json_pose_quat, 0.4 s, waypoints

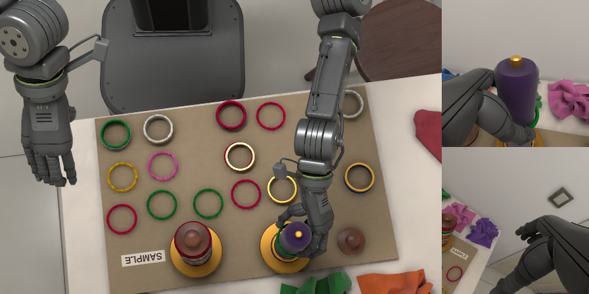R 563 -80 469, 0 0 -100, 100 0 0, 81, tips 13 -10 103, 18 89 104, 3 90 105, -11 90 102, -24 88 86. L 662 265 151, 41 -48 -78, -81 -59 -6, 56, tips 13 -5 104, 20 -70 106, 6 -77 105, -9 -35 49, -18 -34 45. Camera 802 122 1370, -25 1 -97, 2 100 1
{"right": {"position": [0.563, -0.080, 0.469], "rotation": [0.000, -0.707, -0.707, 0.001], "gripper": 0.081, "thumb": [0.013, -0.010, 0.103], "index": [0.018, 0.089, 0.104], "middle": [0.003, 0.090, 0.105], "ring": [-0.011, 0.090, 0.102], "little": [-0.024, 0.088, 0.086]}, "left": {"position": [0.662, 0.265, 0.151], "rotation": [0.124, 0.836, -0.436, 0.309], "gripper": 0.056, "thumb": [0.013, -0.005, 0.104], "index": [0.020, -0.070, 0.106], "middle": [0.006, -0.077, 0.105], "ring": [-0.009, -0.035, 0.049], "little": [-0.018, -0.034, 0.045]}}

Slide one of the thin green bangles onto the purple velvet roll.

{"right": {"position": [0.563, -0.081, 0.468]}, "left": {"position": [0.662, 0.265, 0.077], "rotation": [0.123, 0.835, -0.439, 0.309], "gripper": 0.041, "thumb": [0.013, -0.012, 0.104], "index": [0.020, -0.071, 0.106], "middle": [0.006, -0.071, 0.104]}}
